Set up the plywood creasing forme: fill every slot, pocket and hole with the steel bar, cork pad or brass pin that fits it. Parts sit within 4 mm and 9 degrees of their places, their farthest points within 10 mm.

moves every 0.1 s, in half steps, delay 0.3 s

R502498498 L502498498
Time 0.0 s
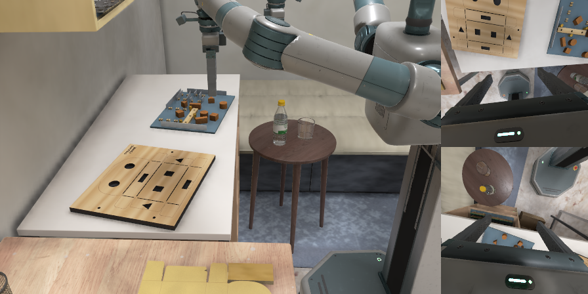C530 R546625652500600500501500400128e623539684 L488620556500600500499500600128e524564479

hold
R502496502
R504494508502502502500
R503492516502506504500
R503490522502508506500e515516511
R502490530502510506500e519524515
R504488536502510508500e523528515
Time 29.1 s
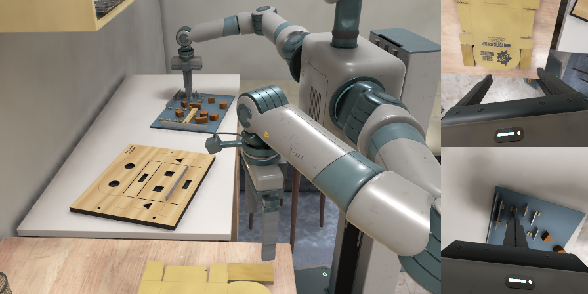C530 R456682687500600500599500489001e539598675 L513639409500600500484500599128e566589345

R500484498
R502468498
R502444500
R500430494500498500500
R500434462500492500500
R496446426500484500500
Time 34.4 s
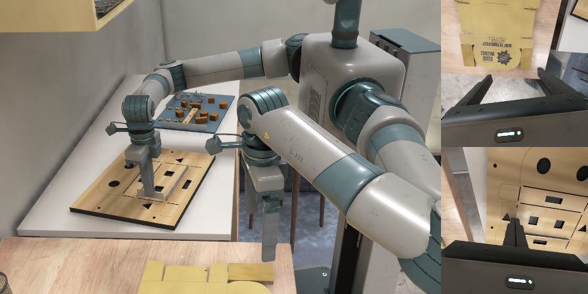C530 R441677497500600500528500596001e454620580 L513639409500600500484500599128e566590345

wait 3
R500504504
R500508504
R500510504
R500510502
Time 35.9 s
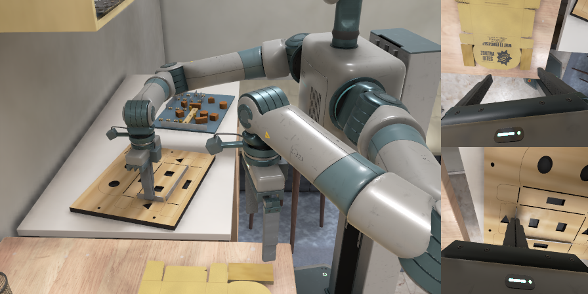C530 R441682497499600500528500596001e455622581 L513639409500600500484500599128e566589345

hold
hold
R504512502
R504502502500500498510
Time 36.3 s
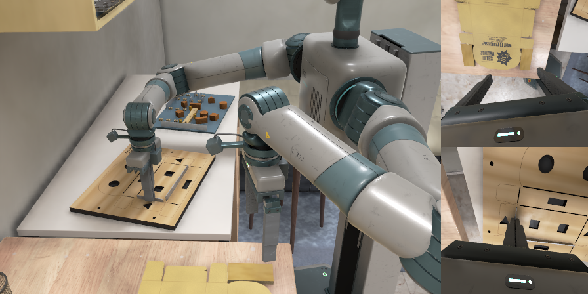C530 R441683497499600500528501596001e455623581 L513639409500600500484500599128e566590345

R504500502500500498508
hold
hold
R504492504
R502482502
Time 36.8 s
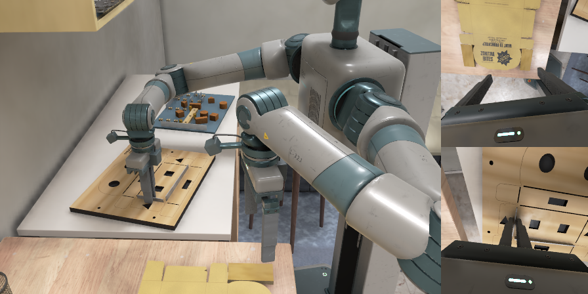C530 R441684497500600500527500596007e455623581 L513639409500600500484500599128e566590345

R502468504e494474498
R503450514e494464506
R504440530500500500518e497464524
R511446563
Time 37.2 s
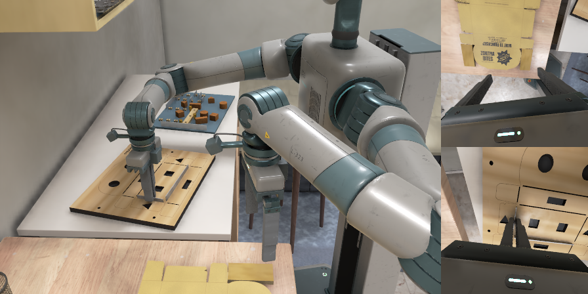C530 R441681497500600500528500596007e455622581 L513639409500600500484500599128e566590345

R515462595
R519478621500498500500
R521488633
R522496635
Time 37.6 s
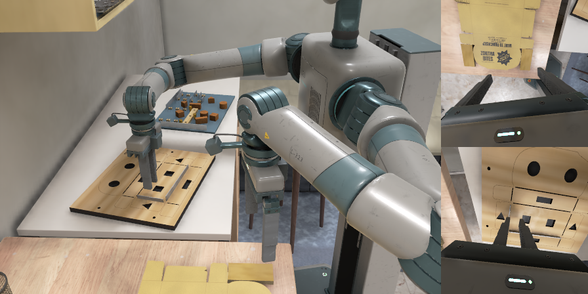C530 R442672507500600500528500596025e455616590 L513639409500600501484499599128e566589345

R522498635
R522498635
R522498635502498500500
R522500637
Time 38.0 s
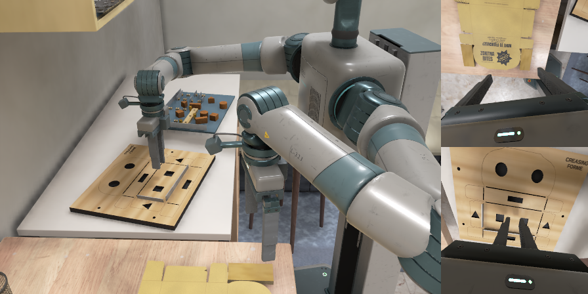C530 R446671530500600499527501596025e462616613 L513639409500600501484499599128e566589345

R522500635
R520500635500498498500
R520500635
R522500635
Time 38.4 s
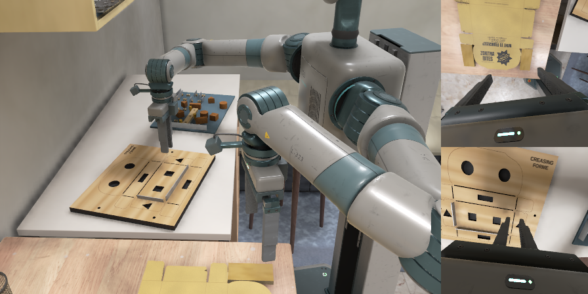C530 R449671554499600500526500597025e475615635 L513639409500600501484499599128e566589345

R522498635502498500500e603474592
R522498635e605470584
R521498633
R521500625500498500500
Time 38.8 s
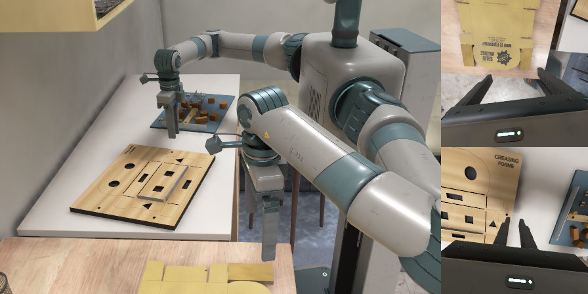C530 R453671579500600500525500597025e493611653 L513639409500600500484500599128e566589345

R518502615
R516508599
R513510583
R511514563
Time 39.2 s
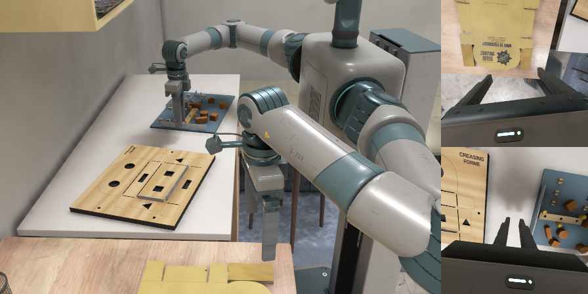C530 R456671601500600499523501597025e512606666 L513639409500600500484500599128e566590345

R507516546
R506516528
R503514514
R504510504
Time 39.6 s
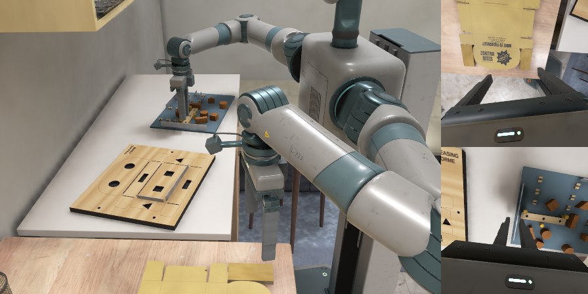C530 R458674614500600499523501597025e522604670 L513639409500600500484500599128e566590345

hold
hold
hold
hold
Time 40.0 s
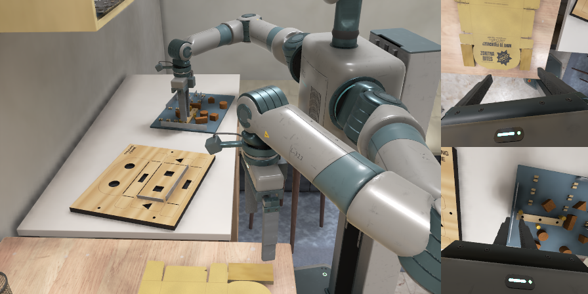C530 R458676616500600500523500597025e524604671 L513639409500600500484500599128e566590345

hold
R502498498
R500498496
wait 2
R502498500
hold
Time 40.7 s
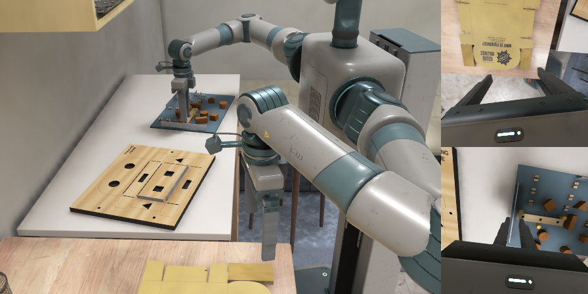C530 R458676616500600500523500597025e523604671 L513639409500600500484500599128e566590345

hold
R500500496500500500486
R498504494
R498512494
R500518498
R500522500
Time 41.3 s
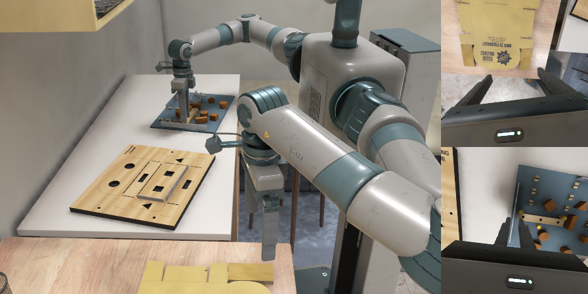C530 R458676615500600500523500597011e523604670 L513639409500600500484500599128e566590345

R502524500
R502520498
R502516498
hold
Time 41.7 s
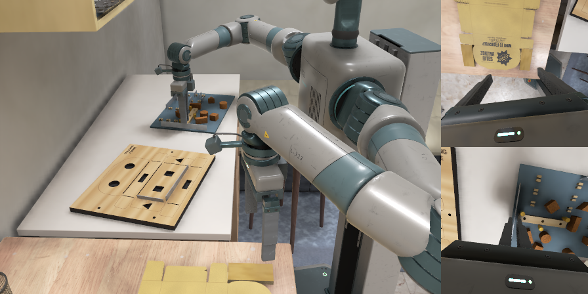C530 R457680615500600500523500597011e522605670 L513639409500600500484500599128e566590345

hold
hold
R502498500500500500488
hold
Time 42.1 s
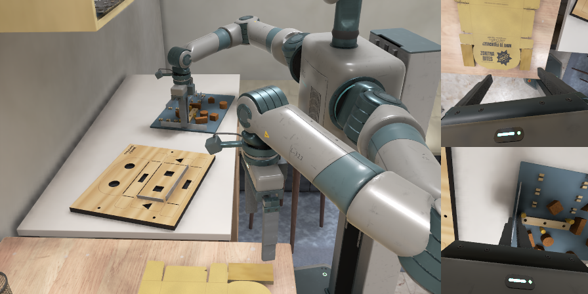C530 R458682615500600500523500597011e522606670 L513639409500600500484500599128e566590345

hold
hold
hold
hold
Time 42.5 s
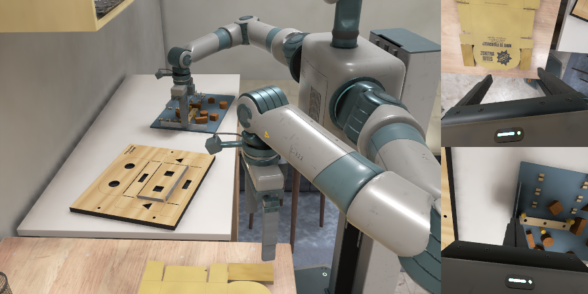C530 R458682615500600500523500597001e522606670 L513639409500600500484500599128e566590345

R502484500
R502468500
R502444500
R500432496500502500500
R496436472500514500500
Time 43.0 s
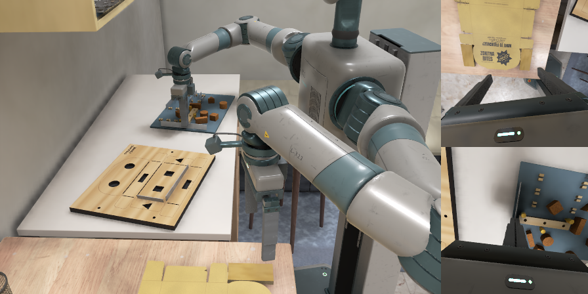C530 R457680615500600500523500597001e522605670 L513639409500600500484500599128e566590345

R489450445500528500500
R484468421500538500500e428508468
R481480413500544500500
R481490411500546498500
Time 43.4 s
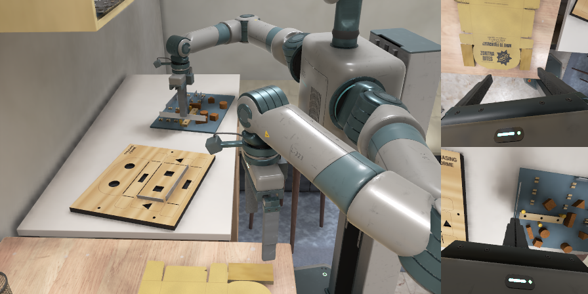C530 R457670611500600500531500595001e519605669 L513639409500600500484500599128e566590345

R481496411500546498500
R481496409500546500500
R481498409500546500500
R481498409500546500500
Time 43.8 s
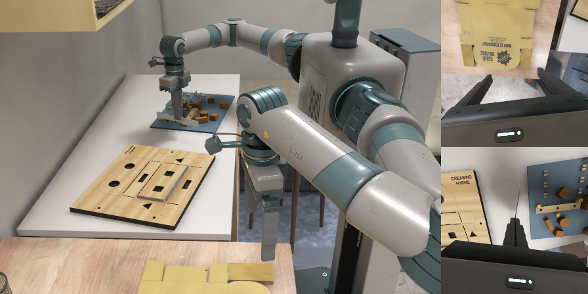C530 R453667595500600500556500583001e505607662 L513639409500600500484500599128e566589345

R481498411500544500500
R481498411500544502500e427512436
R483498411500546502500e430510432
R483498411500546502500e432504430
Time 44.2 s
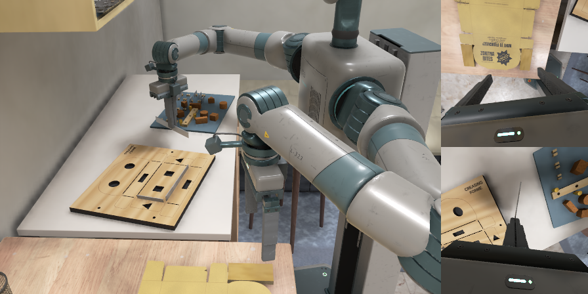C530 R449667578501600500577499564001e491610651 L513639409500600500484500599128e566589345

R481498411498546500500e436508428
R481498411498546500500
R481498411498546500500
R481498411500546502500
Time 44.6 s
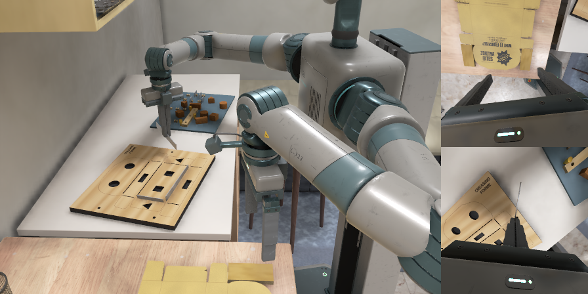C530 R445667562500600500592500540001e478612639 L513639409500600500484500599128e566590345

R481498411500544502500
R481500411500544500500
R481502411500544500500
R483508417500542500500
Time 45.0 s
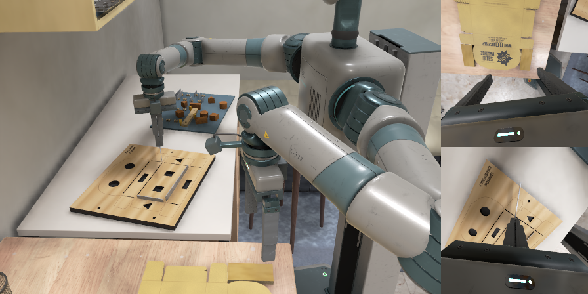C530 R442667546500600500599500513001e468614625 L513639409500600500484500599128e566590345

R484512425498540502500
R488520435498534502500
R489528447498528502500
R494534468500518500500
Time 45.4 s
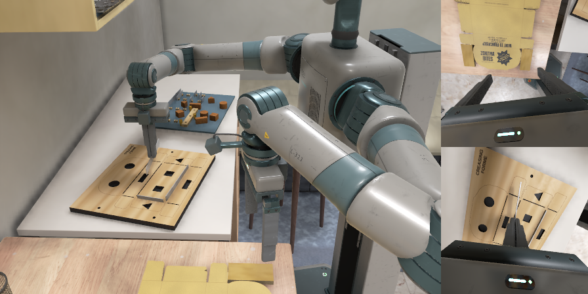C530 R438669531500600500599500486001e461616611 L513639409500600500484500599128e566590345

R497536484
R500530496
R502520500
R502510502
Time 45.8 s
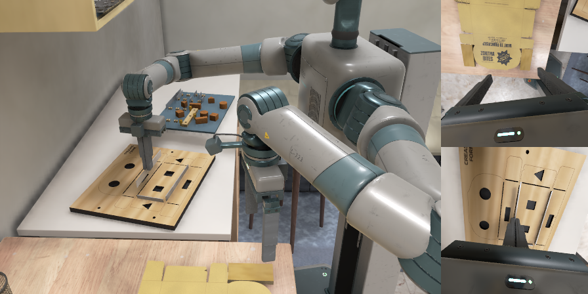C530 R436675523500600500596500473001e459619604 L513639409500600500484500599128e566590345

hold
hold
hold
hold
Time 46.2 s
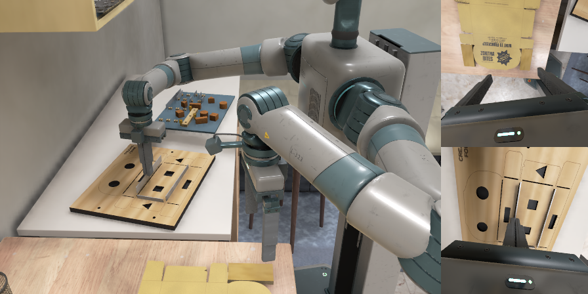C530 R436678523500600500596500473001e460621604 L513639409500600500484500599128e566590345

hold
R502498504
hold
R502498504500502500500
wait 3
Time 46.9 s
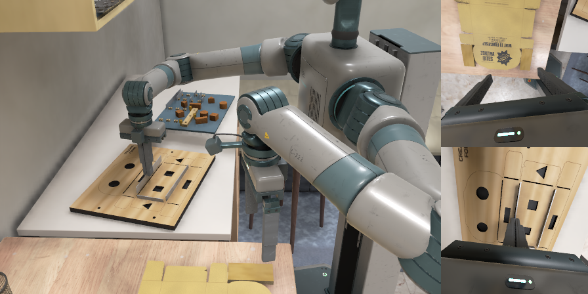C530 R436678523500600500596500473001e460621604 L513639409500600500484500599128e566590345

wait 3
R502502502
R502506502
R502510502
R502510502
R502510502
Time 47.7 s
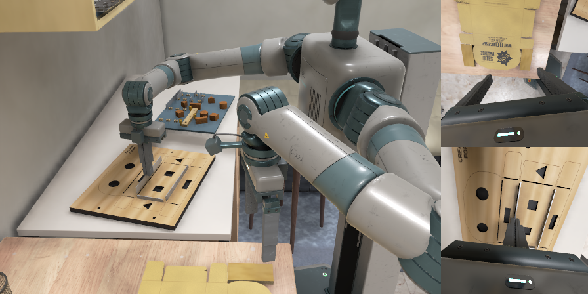C530 R436678523500600500596500472001e460621604 L513639409500600500484500599128e566590345

R502512502
R500518502
R502526502
R502538502e504516500
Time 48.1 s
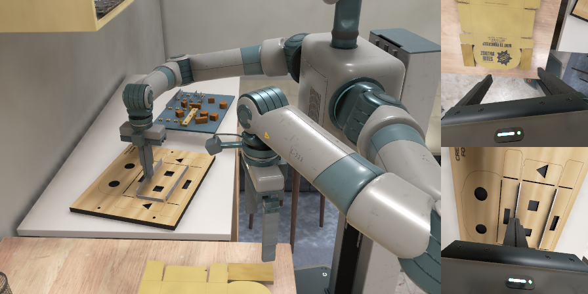C530 R436680523500600500596500472001e460622604 L513639409500600500484500599128e566590345

R502546502e506518504
R502548502
R502542504
hold
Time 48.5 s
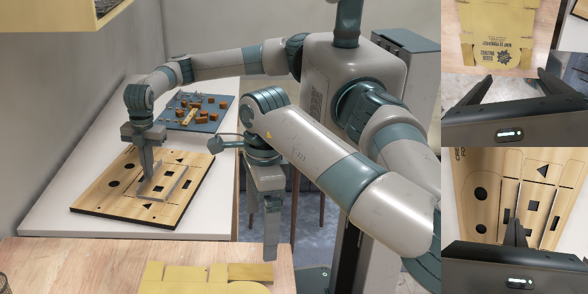C530 R436681523499600500596501472002e460622604 L514639409500600500484500599128e566589345

hold
hold
R502534504
R502538504
hold
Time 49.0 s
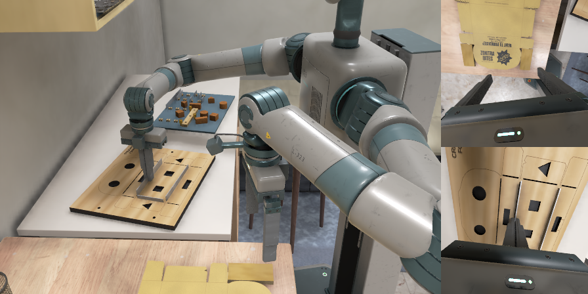C530 R436683523500600500596500472001e460623604 L513639409500600500484500599128e566589345

R502536504
hold
hold
hold
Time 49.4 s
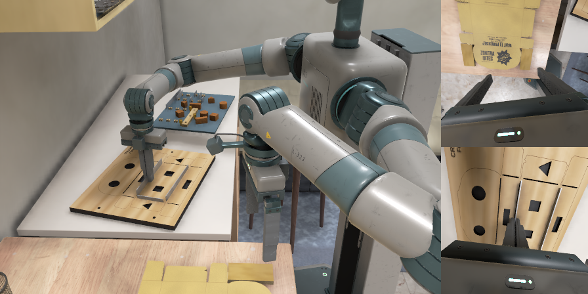C530 R436684523500600500596500472001e460624604 L513639409500600500484500599128e566589345

R502516506
R502502506500500500510
R502500506500500500508
R502498504
hold
R504496502
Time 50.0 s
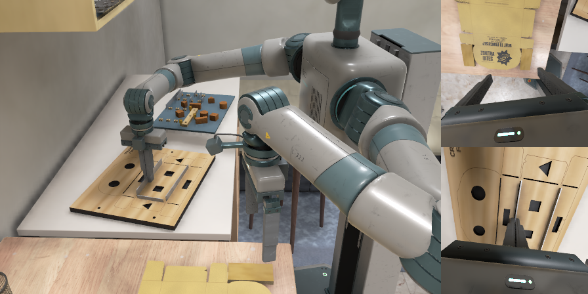C530 R436684523500600500596500472010e460624604 L513640409500600500484500599128e566590345

R504480502
R502464502
R504464508
R505476514500492500492
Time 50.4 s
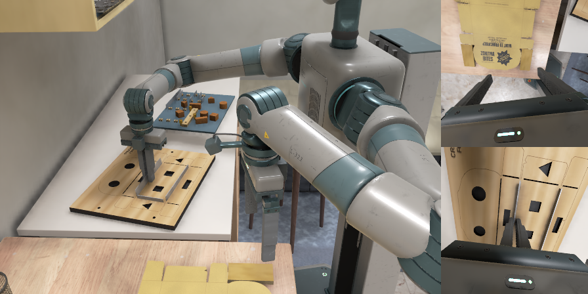C530 R436683523500600500596500472008e460623605 L513639409500600500484500599128e566589345

R505490514500456500500
R502496508500414500500
R502498504500384500500
R502500502500380500500
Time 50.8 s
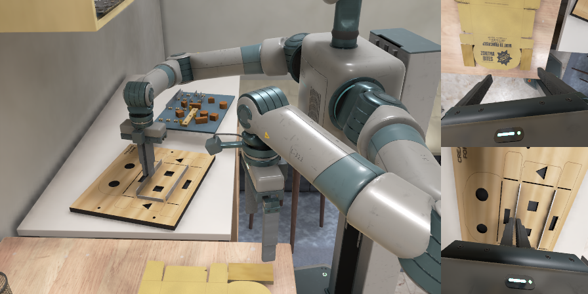C530 R437678524500600500597500476000e460620606 L513639409500600500484500599128e566589345

R502506502500416500500
R502512502500458500500
R502520502
R502530502
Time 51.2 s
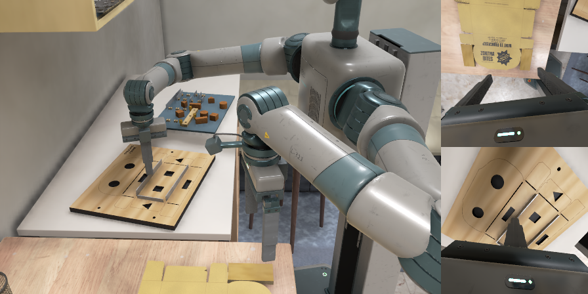C530 R437678525500600500592500540000e460619606 L513639409500600500484500599128e566589345

R502540502
R502546502
R502542502
hold
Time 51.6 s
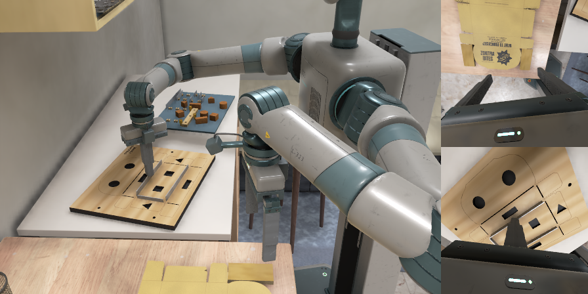C530 R436680525500600500587500550000e460620606 L513639409500600500484500599128e566589345

hold
R502516504e500500500
R502496504
R502480504
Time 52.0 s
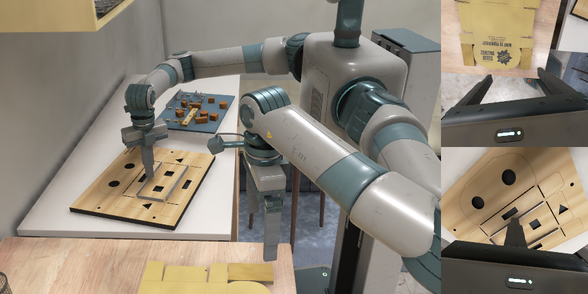C530 R437681525499600500587501550000e460621606 L514639409500600500484500599128e566589345

R504464506
R507450518500502502500
R512448539500506502526
R512460571500510500500
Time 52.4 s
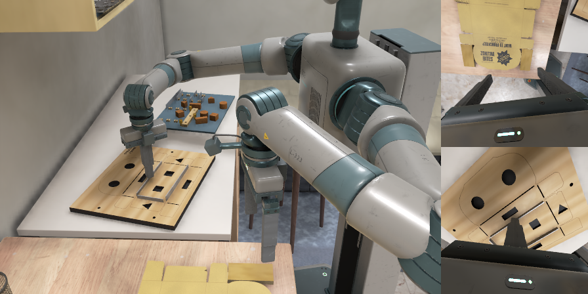C530 R436680525501600500587499550000e460618606 L512640409500600500484500599128e566589345

R515474599500514500500
R519490621500516498500
R521496631500518500500
R523498633500520500500
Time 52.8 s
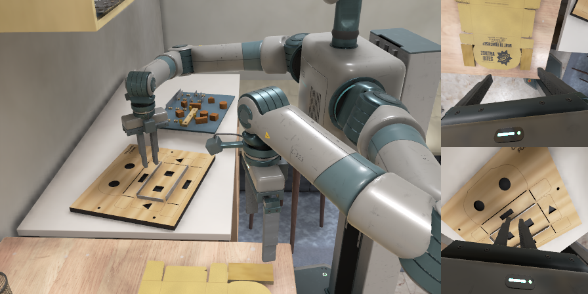C530 R438672533500600500589500546026e463614616 L513639409500600501484499599128e566589345

R523498633500520500500
R523500633500518498500
R521500633500518498500e585482593
R521498633500518500500e589480587
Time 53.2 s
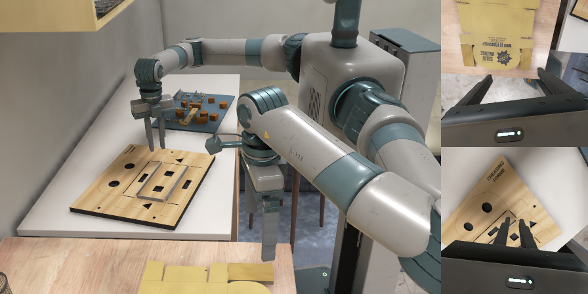C530 R441671556499600500593501536026e476613636 L513639409500600500484500599128e566589345

R523498633500520500500e594480581
R523498633500520500500e596478575
R523500633502520500500
R521500633502518500500
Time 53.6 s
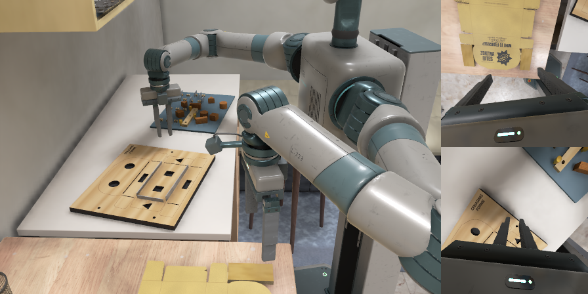C530 R445671580500600500597500525026e493610653 L513639409500600500484500599128e566589345

R521498633500518500500
R521498633500518500500
R523498633500518500500
R523500631502518500500
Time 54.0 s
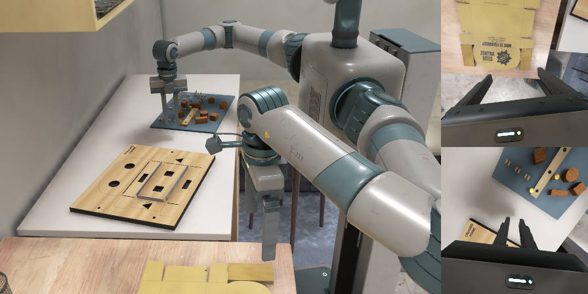C530 R448671604500600500599500513026e511606665 L513639409500600500484500599128e566590345

R523500631502520500500
R521498631502520500500
R523498633502520500500
R521498633500518500500
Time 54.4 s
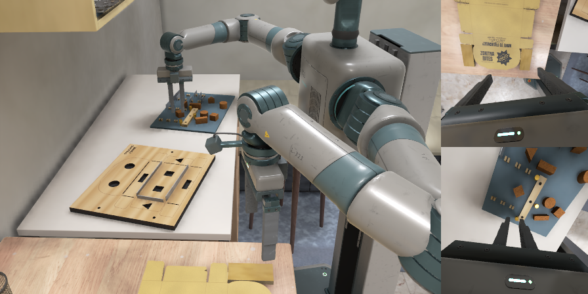C530 R452671628500600499600500502026e527602672 L513639409500600500484500599128e566590345

R521498631500518500500
R521500623502518500500
R520502611502516500500
R517506595502514500500
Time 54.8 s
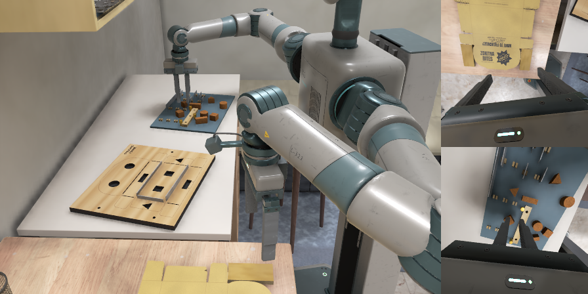C530 R455671652500600499599500490026e538598675 L513639409500600500484500599128e566590345

R514510581502512500500
R511514561502508502500
R508516544502506502500
R507516526
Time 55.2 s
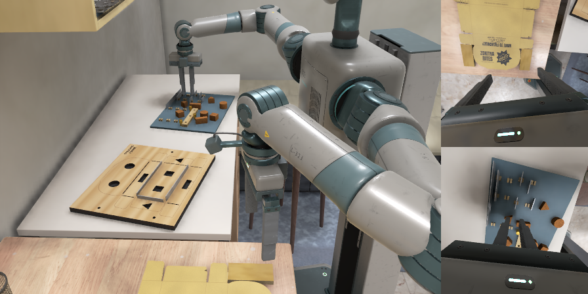C530 R458672671501600499598499480026e543597676 L513639409500600500484500599128e566590345

R505514514
hold
hold
hold
